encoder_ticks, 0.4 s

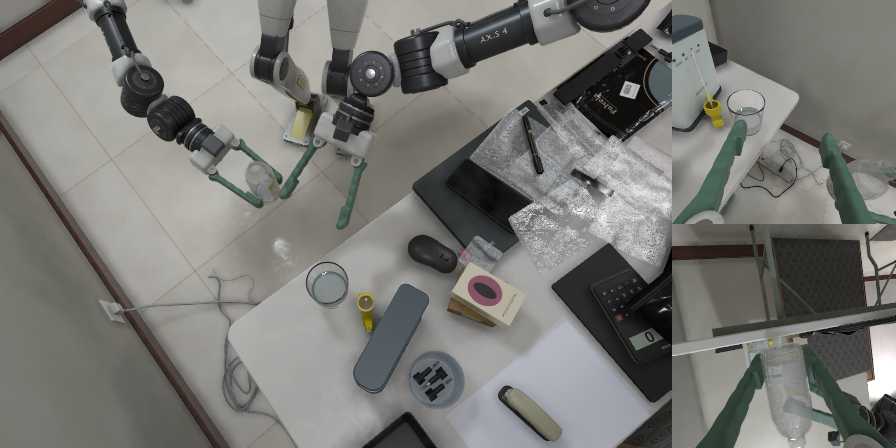R joints 54 16 -53 75 -25 10 21, 574 89 24, 34 92 -21, -94 34 0, 49. L joints 99 53 -114 121 20 -54 -100, 621 222 134, 82 -22 -52, -24 -97 3, 104. Torso joints 405. Camera 906 405 985, -29 -15 -94, -28 96 -7
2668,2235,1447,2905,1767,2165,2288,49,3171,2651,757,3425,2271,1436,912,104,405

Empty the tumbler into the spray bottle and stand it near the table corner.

2667,2236,1447,2905,1767,2165,2288,46,3107,2579,882,3338,2103,1253,1103,104,405
